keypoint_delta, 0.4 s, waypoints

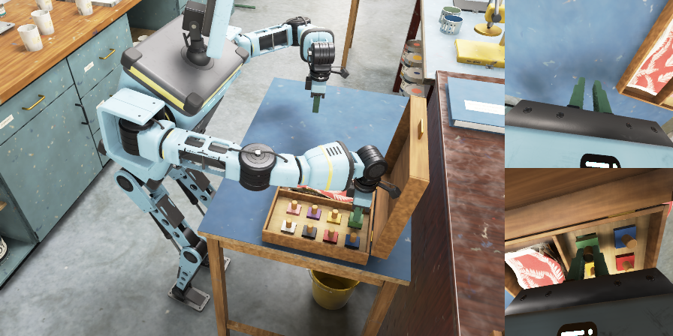R 316 927 811, 0 100 0, -27 0 -96, 16. L 227 819 1221, 0 100 0, -16 0 -99, 16. Base. Camera 996, 0 67 74, 100 0 0

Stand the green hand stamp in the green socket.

R500503501498500494501500505 L500500500 B500500500
